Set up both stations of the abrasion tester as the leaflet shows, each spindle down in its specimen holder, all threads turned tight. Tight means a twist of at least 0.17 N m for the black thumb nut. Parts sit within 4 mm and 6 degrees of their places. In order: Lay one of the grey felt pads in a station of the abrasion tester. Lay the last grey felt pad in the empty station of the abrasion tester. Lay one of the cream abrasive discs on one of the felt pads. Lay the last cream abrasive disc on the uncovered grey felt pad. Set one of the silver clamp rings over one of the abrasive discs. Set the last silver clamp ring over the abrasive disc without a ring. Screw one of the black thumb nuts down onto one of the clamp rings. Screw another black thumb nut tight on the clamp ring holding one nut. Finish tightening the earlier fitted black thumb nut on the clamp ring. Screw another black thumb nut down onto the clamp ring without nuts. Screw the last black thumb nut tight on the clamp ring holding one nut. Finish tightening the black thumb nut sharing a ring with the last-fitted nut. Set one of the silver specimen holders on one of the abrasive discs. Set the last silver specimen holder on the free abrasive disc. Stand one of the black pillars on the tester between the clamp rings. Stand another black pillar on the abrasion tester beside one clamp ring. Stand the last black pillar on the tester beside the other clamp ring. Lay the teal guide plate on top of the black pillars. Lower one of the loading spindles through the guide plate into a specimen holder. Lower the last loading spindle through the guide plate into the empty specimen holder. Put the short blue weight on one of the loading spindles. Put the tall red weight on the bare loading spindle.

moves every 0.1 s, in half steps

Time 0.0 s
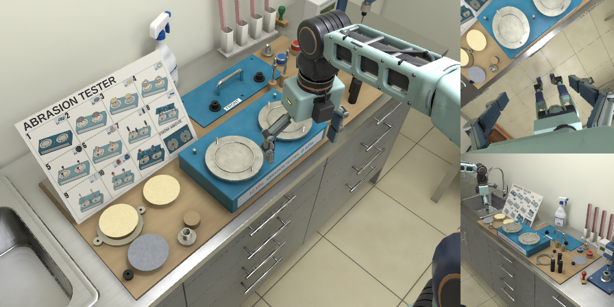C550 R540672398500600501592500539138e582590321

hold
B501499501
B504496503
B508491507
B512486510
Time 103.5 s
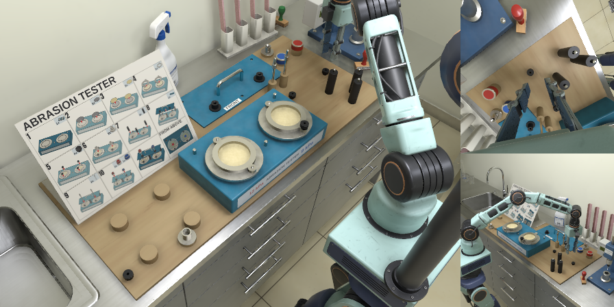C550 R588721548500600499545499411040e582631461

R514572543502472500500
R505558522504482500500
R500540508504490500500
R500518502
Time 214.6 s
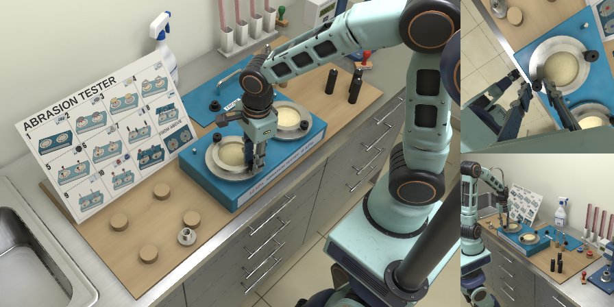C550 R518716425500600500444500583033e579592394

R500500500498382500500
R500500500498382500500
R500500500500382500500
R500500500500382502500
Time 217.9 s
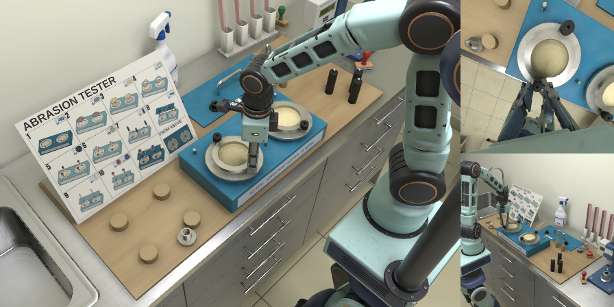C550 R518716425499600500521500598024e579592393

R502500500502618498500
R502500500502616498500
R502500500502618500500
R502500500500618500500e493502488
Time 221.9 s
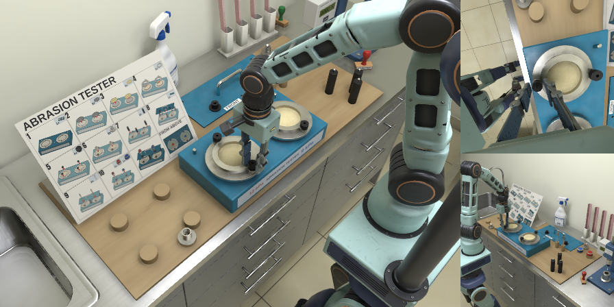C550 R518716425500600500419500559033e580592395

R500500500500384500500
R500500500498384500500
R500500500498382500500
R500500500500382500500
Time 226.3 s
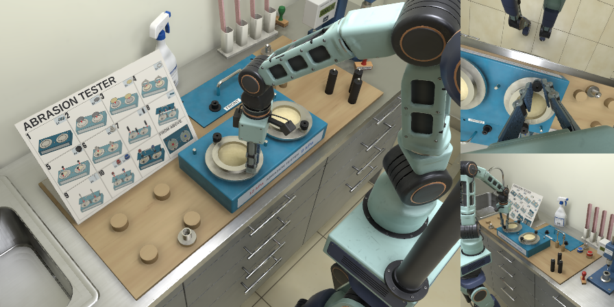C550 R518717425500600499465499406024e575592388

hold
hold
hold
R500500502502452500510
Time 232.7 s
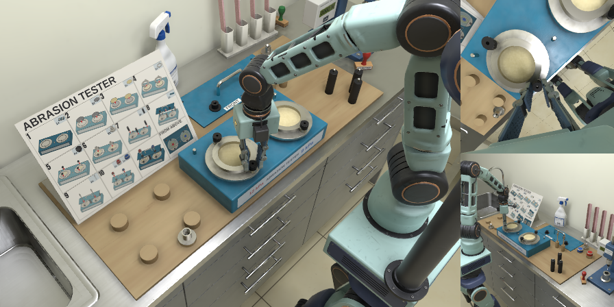C550 R518716425500600500597500523024e578592392

hold
R500500500502500500500
hold
hold
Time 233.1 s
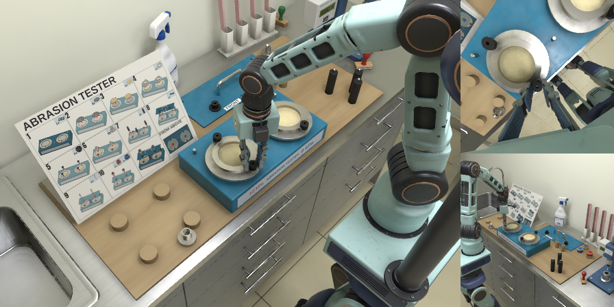C550 R518716425500600500597500522024e578592392

R500500500500542500500
R500500500500584498500e494502490
R500500500500600498500
R500500500502600500500
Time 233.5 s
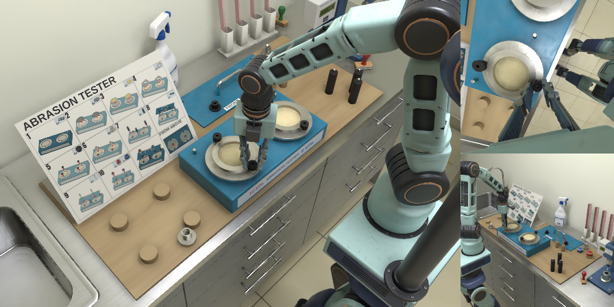C550 R518716425501600500597499474024e577592391

R500500500502602500500
R500500500500598500490
R500500500500560500500
R500500500500522500500
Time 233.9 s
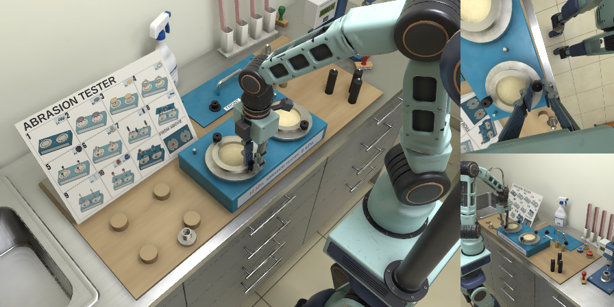C550 R518716425500600500563500422023e577592390

R500500500500504500504
hold
hold
hold
R500500500500542500500
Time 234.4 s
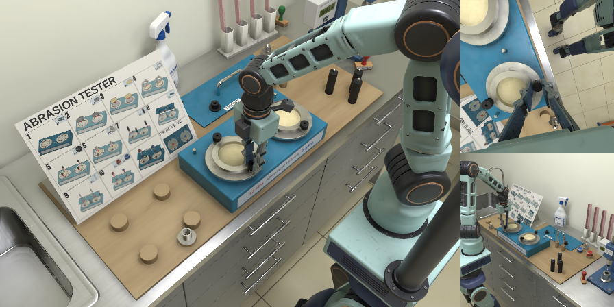C550 R518716425500600500559500419023e577592390

R500500500500584500500
R498500500502602500500
R500500500502602498490
R500500500500602500490
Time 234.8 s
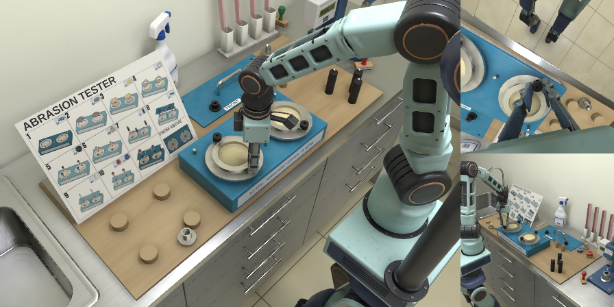C550 R518716425500600500489500401023e577592389

R500500502500596500500
R500500502500560500500e494500490
hold
hold
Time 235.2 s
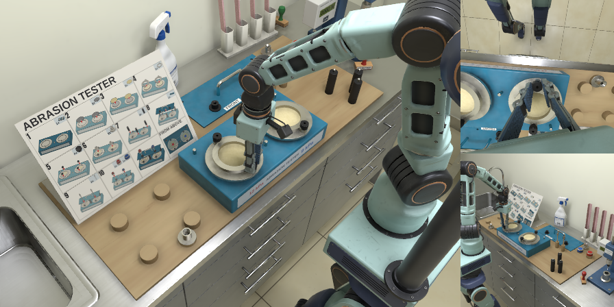C550 R518716425500600499456499410024e576592387

hold
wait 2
R500500502500502500516
hold
hold
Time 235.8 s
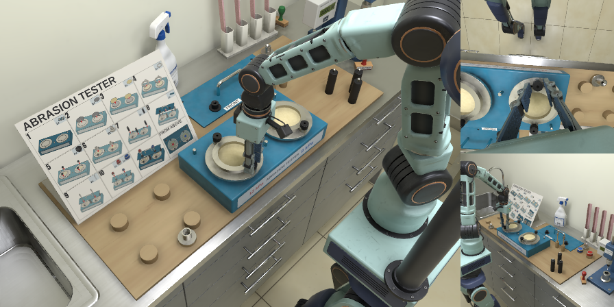C550 R518716425500600499455499411039e576592387

hold
hold
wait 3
R498486500500484500500
R498472502500464500500
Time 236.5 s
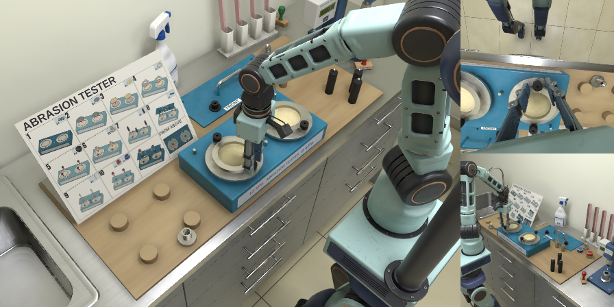C550 R518715425500600499459500409040e576592388

R492468508500438500500
R487474513500416500500
R483480517500408500500
R481486517498406500500
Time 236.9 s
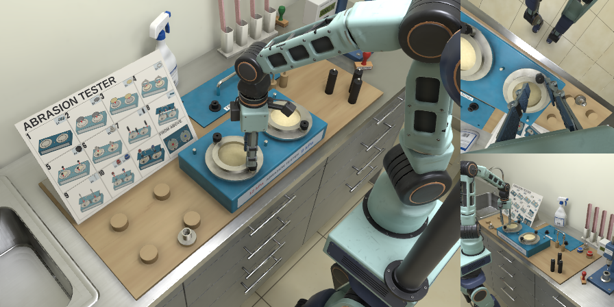C550 R516709428500600500515500401040e578592389

R481490519498404500500
R481494519500404500500
R483496517500404502500
R483498517500404502500
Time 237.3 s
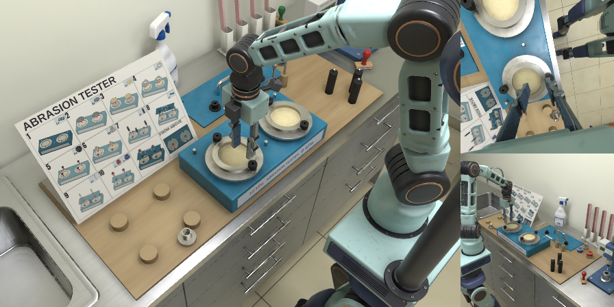C550 R512708432500600500576500435040e575593391

R483498517500402500500
R483498517500404500500
R485500517498404500500
R485500517498404500500
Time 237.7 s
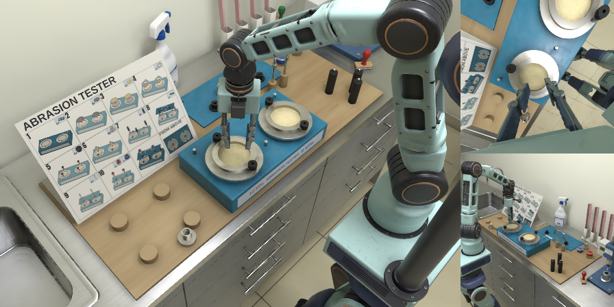C550 R508707436500600500600500502040e571594394

R483500517500406500500
R483500517500404502500e486506509
R485500517500404502500
R483500517500402500500
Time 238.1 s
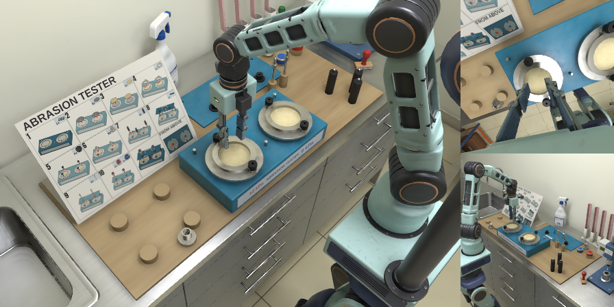C550 R505707439500600500574500567040e568595397

R483500517500402500500
R483500517498404500500
R481500519498404500500
R481500521500406502500
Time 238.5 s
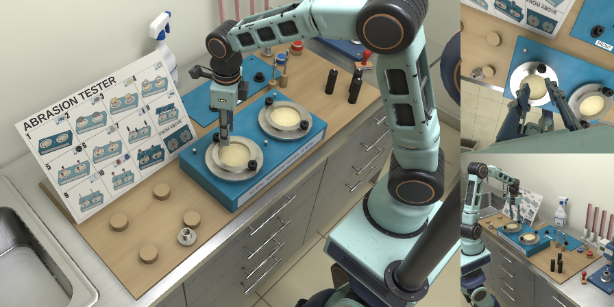C550 R501707443500600500511500599040e566597401

R481502521500404502500
R479504521500404502500
R479514521500408500500
R481522519500418500500
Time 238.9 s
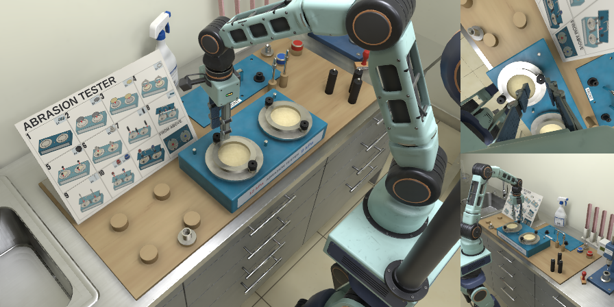C550 R496709448500600500443500582040e563599407

R490528510500446502500
R498532504500476502500
R502530500500492500500
R500522500
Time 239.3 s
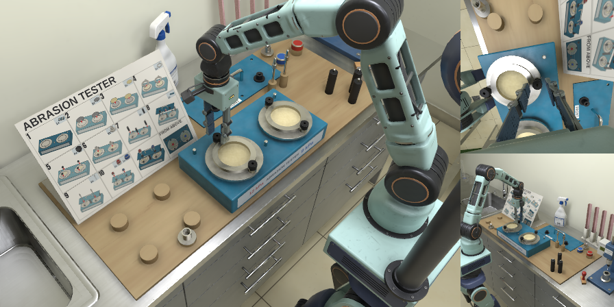C550 R495715449500600500424500565040e560602410

hold
R500502500
hold
hold
R500500500500502500478
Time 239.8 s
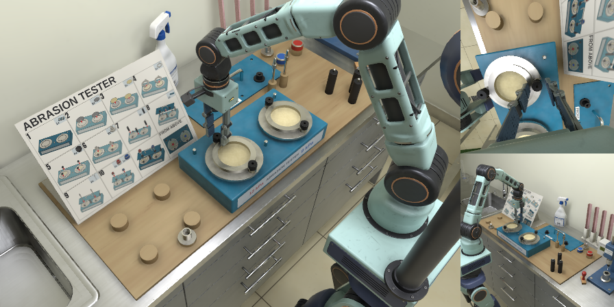C550 R495716450500600500424500565040e560602411

hold
R500500498500500500500
hold
hold
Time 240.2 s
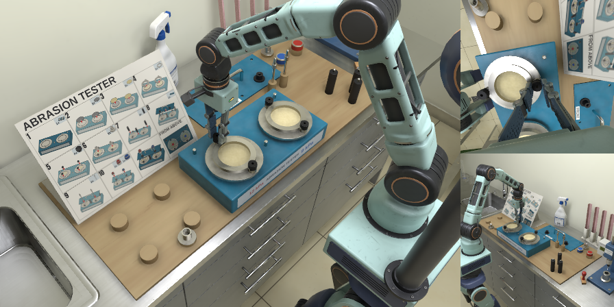C550 R495716450500600500424500565023e560602410

hold
R500500500500522500493e494500490
R500500500500562500504
R500500500500592500500
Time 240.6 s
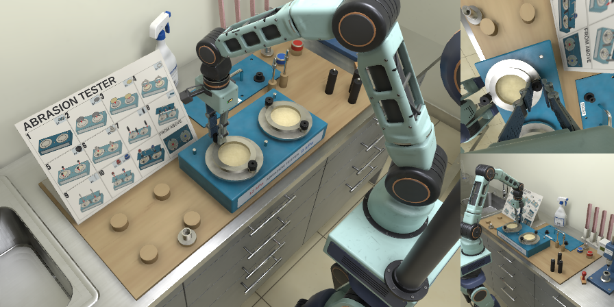C550 R495716450500600500439500579023e559602409

R500500500502602500500
R500500500502600498500
R500500500500602498500
R500500500500580500490
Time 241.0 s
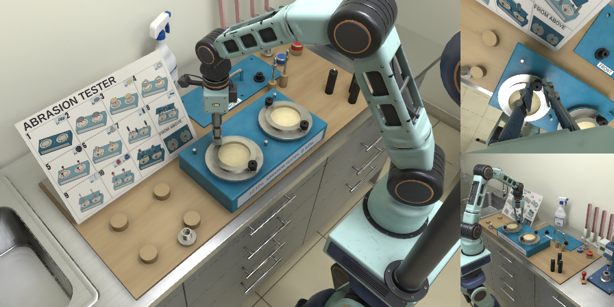C550 R495716449500600500510500599024e556602405

R500500500500540500500
hold
hold
hold
hold
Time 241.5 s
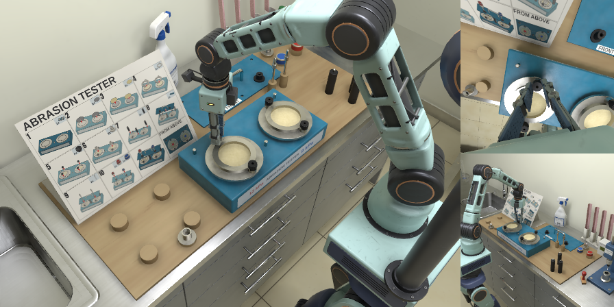C550 R495716449500600500527500596024e556602404

R500500502500542500500
R500500502502584500500
R500500502502602500500
R500500502502602500500e483506475
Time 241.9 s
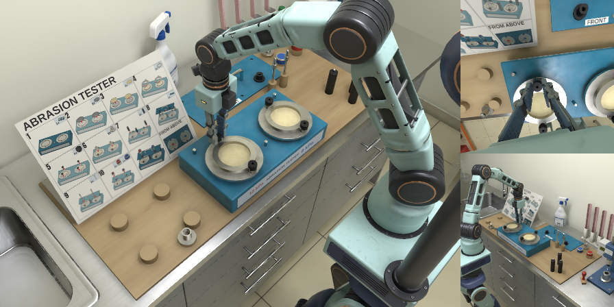C550 R495716449500600500569500572023e554603402

R500500502500602500504
R500500502502596498500
R500500502502562498500
hold
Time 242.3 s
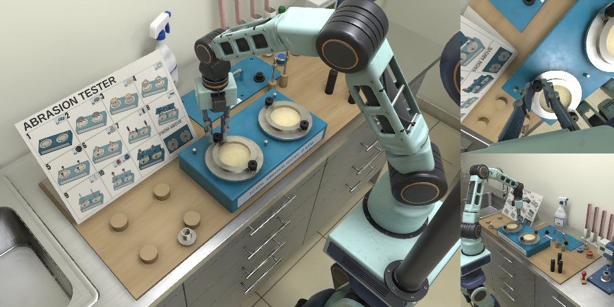C550 R495716449501600500598499519024e551604398

hold
R502500500500502500500
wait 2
R502500500500544500500
R502500500500586500500
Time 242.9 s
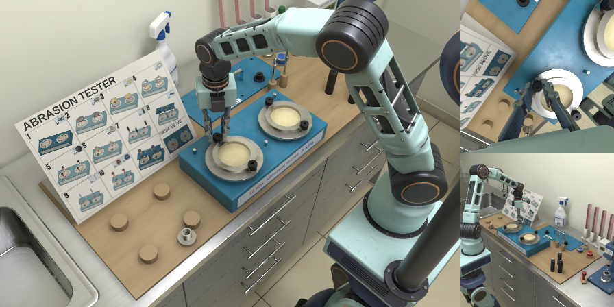C550 R495716449500600500600500506024e551604397

R500500500500602500490
R500500500502602498490
R500500500502602498500
R500500498500596500500e481512471
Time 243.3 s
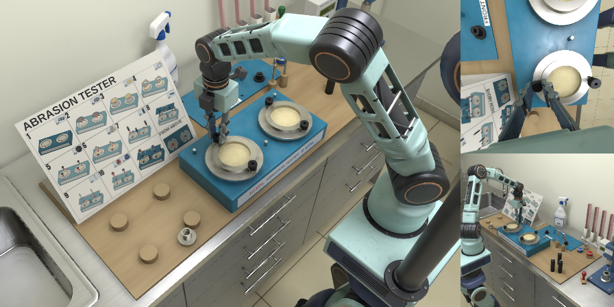C550 R495716449500600500577500436023e548606393

R500500500500562500500
R500500500500524500490
hold
R500500500500502500500
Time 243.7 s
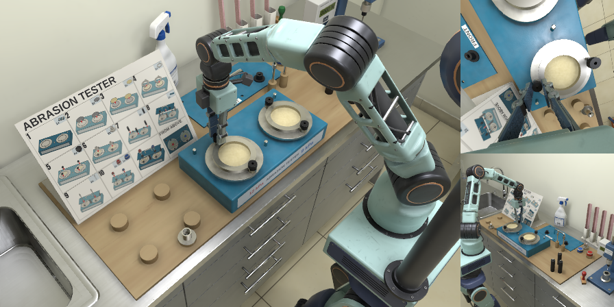C550 R495716449500600500557500418024e546607390

hold
hold
R500500500500544500500
R500500500500586500500
R500500500500602498500
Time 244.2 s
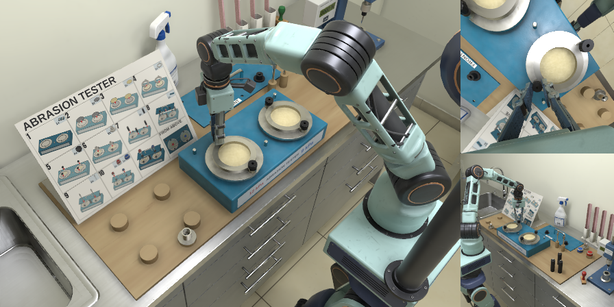C550 R495716449500600499520499402023e545608388

R500500500502602498500
R498500500502600500504
R500500502502596500500
R500500502500562500490
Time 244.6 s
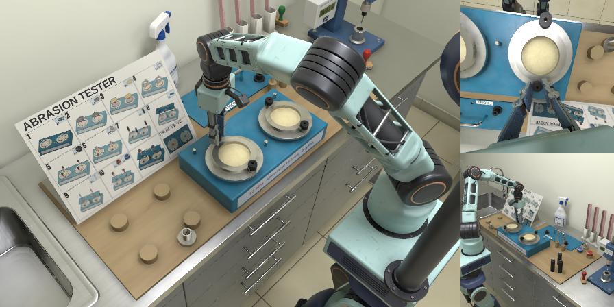C550 R495716449500600500453499412024e541611383

R500500502500524500500
hold
hold
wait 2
R500500500502500500510
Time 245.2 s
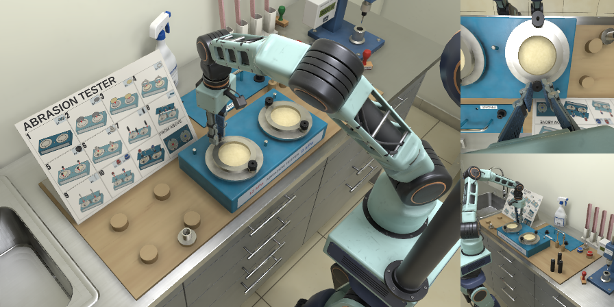C550 R495716449500600499449499414023e540612383

hold
hold
hold
hold
hold
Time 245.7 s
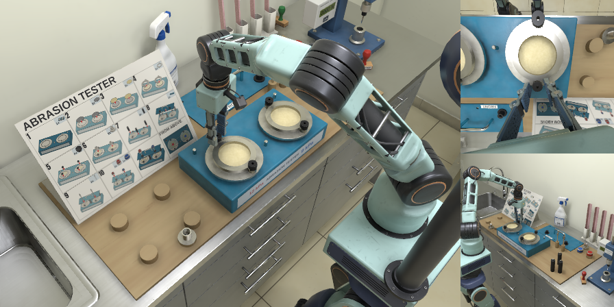C550 R495716449500600500449500414033e540612382

R500500500498454500500
R500500500498408500500
R500500502500390500500
R500500500500390500500e519484523
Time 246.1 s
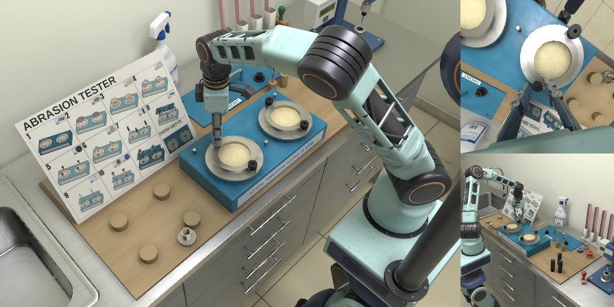C550 R495716449500600500511500401033e543609387

R500498500500390500500
R500500500498388500500
R500500500498388500500
R500500500498388502500
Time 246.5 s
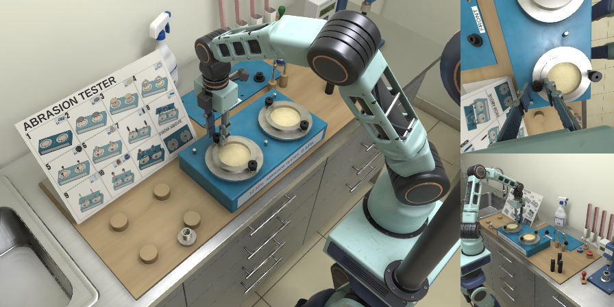C550 R495716450500600500581500442033e547606392

R500498500498392502500
R502500500500392500500
R500500500500388500500
R500500500498388500500e511494518
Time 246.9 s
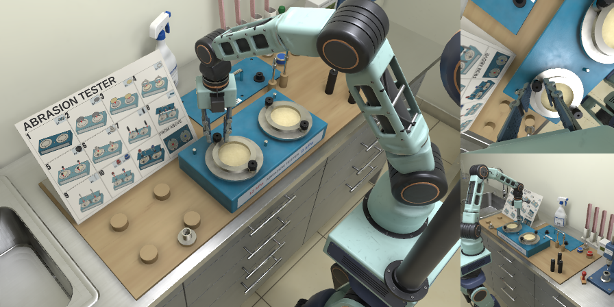C550 R495716449500600500598500521033e552604398

R500500500498388500500
R500500498500390500500
R500500500498392502500
R500500500498390502500
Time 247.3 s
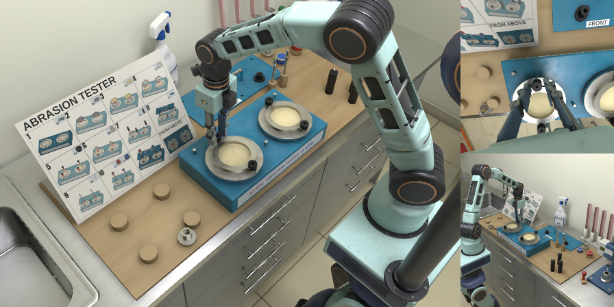C550 R495716449500600500551500586033e555603402

R500500500500390500500
R500500500500390500500
R500500500498390500500
R500500502498390500500
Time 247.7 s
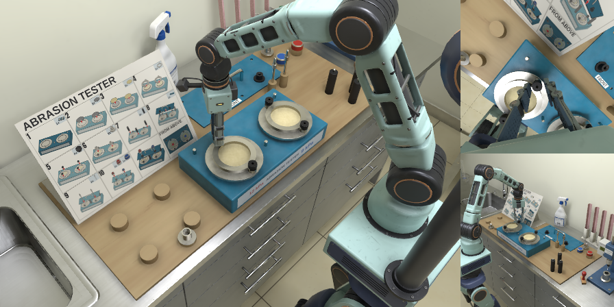C550 R495716449500600500470500596033e558602407

R500500500500390500500e509500512
R500500498500398502500
R500500498498436500500
R500500502500476500500
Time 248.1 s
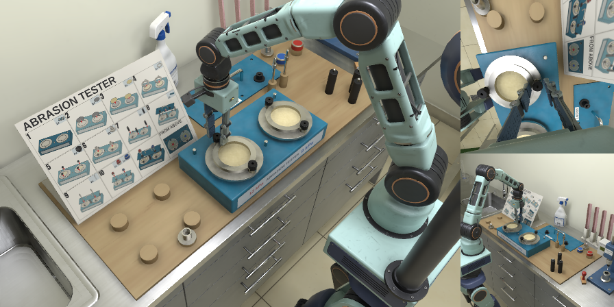C550 R495716449500600500422500563033e560602410

hold
hold
R502500500500502500484
hold
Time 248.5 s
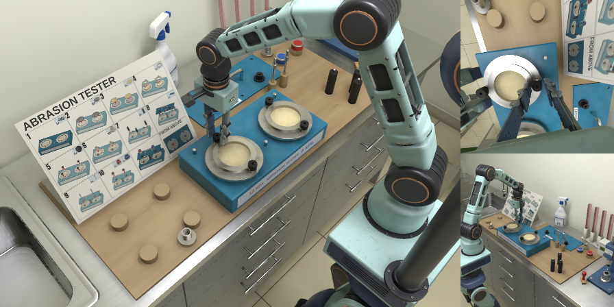C550 R495716450500600500422500563030e560602410

hold
hold
hold
hold
R500500500500506500494
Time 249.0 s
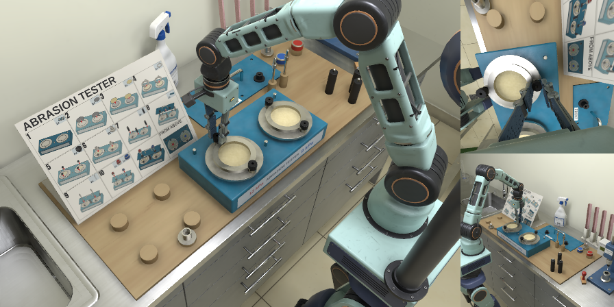C550 R495716450500600500422499563023e560602410

R500500500500542500500
R500500500500580500500
R500500498500600500500
R500500500500604498490
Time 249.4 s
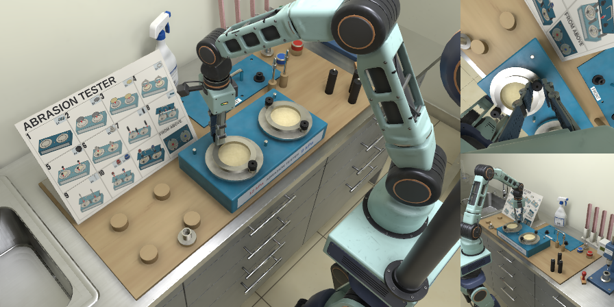C550 R495716449500600500469500595024e558602408

R500500500500602498500
R498500500500594500500
R498500500500560500500
R500500500500526500500
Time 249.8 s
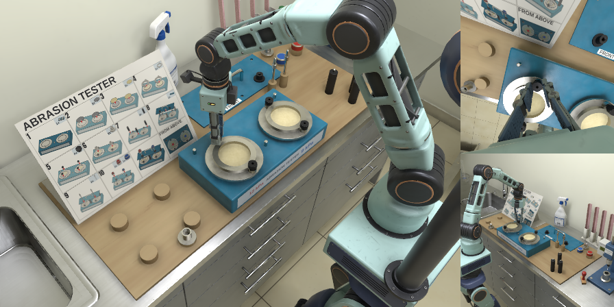C550 R495716449500600500522500598024e556602405

hold
hold
R500500500500544500500e491502486
R500500500502586500500
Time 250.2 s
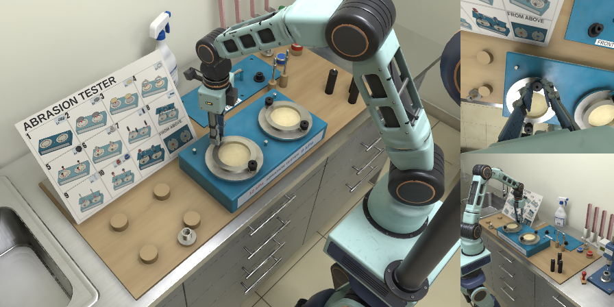C550 R495716449500600500544500590025e556603404

R500500500502600498500
R500500500500600498500
R500500502500600500500
R500500502502596500500
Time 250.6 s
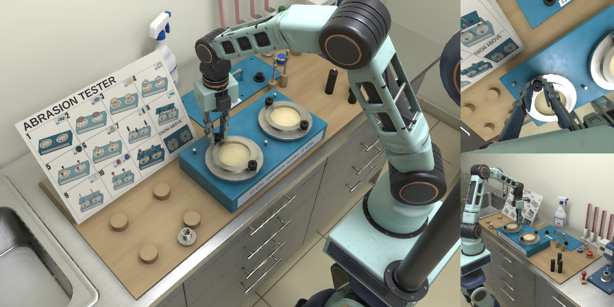C550 R495716449500600500593500537025e553603400

R502500500502562500490
R502500500500524500490
hold
hold
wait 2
